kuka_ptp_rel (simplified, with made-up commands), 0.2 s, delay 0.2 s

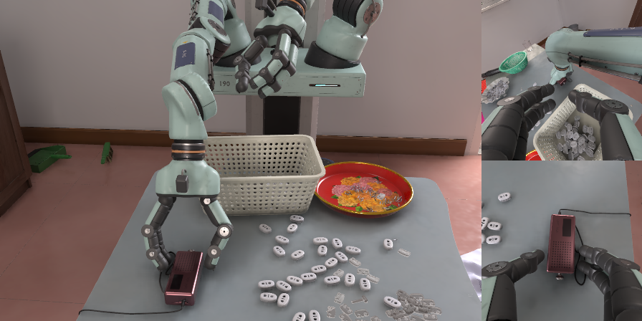R joints -1 90 29 11 145 -69 -61, 932 -154 31, 42 1 -91, 2 -100 0, 62, tips 0 -43 177, 15 41 178, -15 41 178. L joints -49 36 -31 111 142 9 -77, 699 -52 280, 70 -37 -61, -60 -78 -21, 24, tips 0 24 177, 15 -22 178, -15 -22 178. Torso joints 354. Camera 1567 12 572, -88 -9 -47, -10 100 -1

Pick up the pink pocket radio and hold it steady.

R: PTP_REL {A1 0.50, A2 -0.59, A3 -0.32, A4 1.73, A5 -0.41, A6 0.89, A7 0.49}
R: GRIP(59.0)
R: SET_thumb({thumb_x 0.0, thumb_y 2.7, thumb_z -1.1})
R: SET_index({index_x 0.0, index_y -2.4, index_z -0.6})
R: SET_middle({middle_x 0.0, middle_y -2.4, middle_z -0.6})
